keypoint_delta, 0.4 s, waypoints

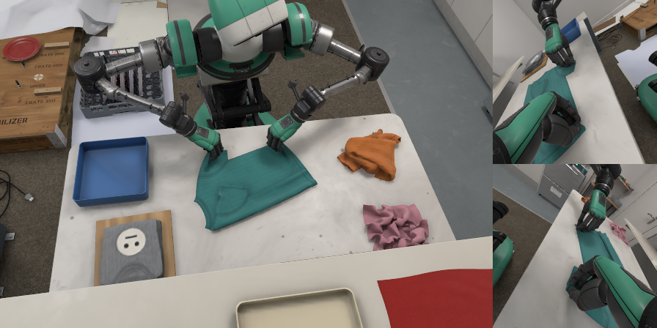R -107 1078 734, 0 100 -1, 100 0 -10, 0, tips 16 43 121, 21 58 124, 4 58 124, -13 56 122, -28 58 109. L 129 1078 773, 0 100 0, 90 0 44, 0, tips 16 -44 121, 20 -59 124, 4 -58 124, -13 -57 122, -28 -59 109. Base. Camera 1093, 1 85 53, 100 -2 0

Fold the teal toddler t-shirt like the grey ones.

R503502499494501502503501501t503522489i499486495m501494498r500499500l500498500 L498502498501501502501501502t503479490i500513495m500507498r500501500l500501500 B500500500
